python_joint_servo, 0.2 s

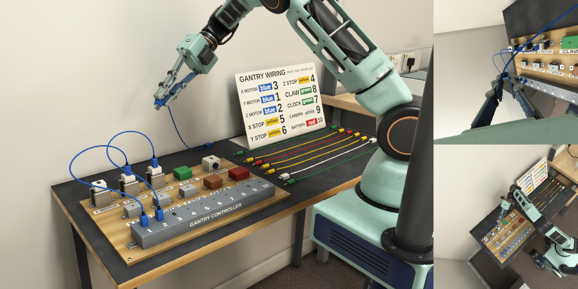R joints -34 41 -49 83 76 98 -30, 545 243 273, -14 77 -62, 4 -62 -78, 16. Torso joints 308. Base. Camera -309 676 514, 76 -53 -37, -58 -82 -1
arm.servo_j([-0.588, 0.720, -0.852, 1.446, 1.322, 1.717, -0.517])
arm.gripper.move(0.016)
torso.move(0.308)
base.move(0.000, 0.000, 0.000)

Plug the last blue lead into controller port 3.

arm.servo_j([-0.694, 0.636, -0.859, 1.580, 1.206, 1.628, -0.841])
arm.gripper.move(0.000)
